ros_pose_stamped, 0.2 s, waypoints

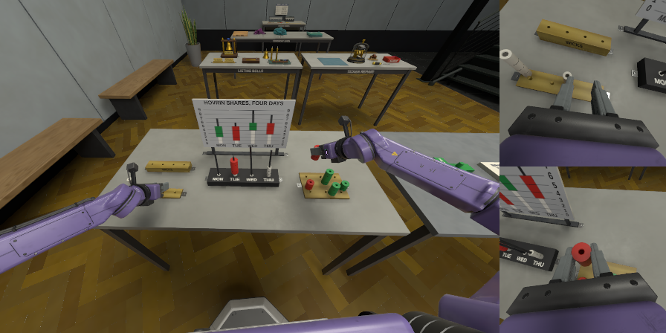R 609 -312 179, 72 20 -67, 27 -96 0, 31. L 560 319 74, 74 -3 -67, -4 -100 0, 35. Base. Head -4 46. Camera 130 -6 608, 69 -5 -72, -8 -100 0
right_pose: {position: {x: 0.6091, y: -0.3122, z: 0.1788}, orientation: {x: -0.905, y: -0.125, z: -0.404, w: 0.053}}
right_gripper: {position: 0.0309}
left_pose: {position: {x: 0.5600, y: 0.3191, z: 0.0743}, orientation: {x: 0.913, y: -0.016, z: 0.407, w: 0.008}}
left_gripper: {position: 0.0351}
base: {forward: 0.0000, left: 0.0000, turn_left: 0.000}
head: {pan: -0.077, tilt: 0.805}

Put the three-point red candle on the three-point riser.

right_pose: {position: {x: 0.5972, y: -0.2446, z: 0.1957}, orientation: {x: -0.908, y: -0.092, z: -0.406, w: 0.043}}
right_gripper: {position: 0.0200}
left_pose: {position: {x: 0.5616, y: 0.3509, z: 0.0702}, orientation: {x: 0.915, y: -0.005, z: 0.403, w: 0.002}}
